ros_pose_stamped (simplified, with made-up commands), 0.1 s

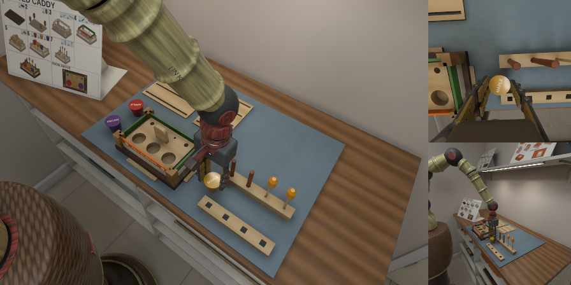R 550 -18 62, 0 0 -100, 41 -91 0, 48. Base. Camera 358 -326 695, 32 52 -79, 87 -49 3
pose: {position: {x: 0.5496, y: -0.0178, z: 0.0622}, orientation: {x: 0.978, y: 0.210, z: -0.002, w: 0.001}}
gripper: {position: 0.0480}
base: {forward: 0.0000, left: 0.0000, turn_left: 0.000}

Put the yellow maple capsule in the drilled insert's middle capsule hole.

pose: {position: {x: 0.5492, y: -0.0175, z: 0.0686}, orientation: {x: 0.978, y: 0.210, z: -0.002, w: 0.001}}
gripper: {position: 0.0385}
base: {forward: 0.0002, left: 0.0000, turn_left: 0.000}
